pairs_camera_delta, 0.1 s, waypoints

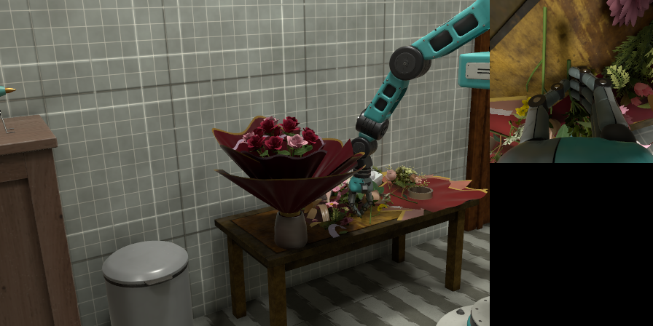R 390 163 1605, 0 96 27, -100 -1 4, 0, tips 0 -9 122, 19 4 124, 0 3 123, -19 4 124. Camera 604, -6 -97 -25

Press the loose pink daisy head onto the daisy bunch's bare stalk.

position x=+1 y=-4 z=-3 rotation rx=+0.1 ry=+0.0 rz=+0.2 grip=+1 thumb thumb_x=+0 thumb_y=+6 thumb_z=-2 index index_x=+0 index_y=-4 index_z=-2 middle middle_x=+0 middle_y=-2 middle_z=+0 ring ring_x=+0 ring_y=-4 ring_z=-2
